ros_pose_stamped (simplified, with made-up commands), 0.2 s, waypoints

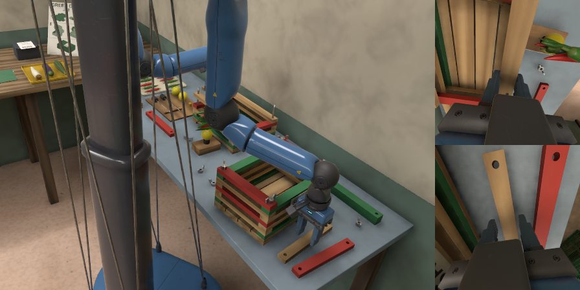R 72 -514 33, 0 0 -100, -41 -91 0, 42. L 471 -18 137, 0 0 -100, -87 50 0, 29. Base. Camera -771 -566 843, 77 33 -55, 43 -90 7
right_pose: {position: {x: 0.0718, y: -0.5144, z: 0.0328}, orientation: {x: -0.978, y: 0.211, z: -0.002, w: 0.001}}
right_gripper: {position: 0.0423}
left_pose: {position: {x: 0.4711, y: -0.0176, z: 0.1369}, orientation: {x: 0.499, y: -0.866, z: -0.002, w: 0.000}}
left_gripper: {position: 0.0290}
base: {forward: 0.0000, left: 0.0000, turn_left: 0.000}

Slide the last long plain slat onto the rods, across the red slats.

right_pose: {position: {x: 0.0720, y: -0.5144, z: 0.0205}, orientation: {x: -0.978, y: 0.211, z: -0.002, w: 0.001}}
left_pose: {position: {x: 0.4712, y: -0.0177, z: 0.1117}, orientation: {x: 0.499, y: -0.866, z: 0.000, w: 0.000}}
left_gripper: {position: 0.0000}
base: {forward: 0.0001, left: 0.0001, turn_left: 0.000}
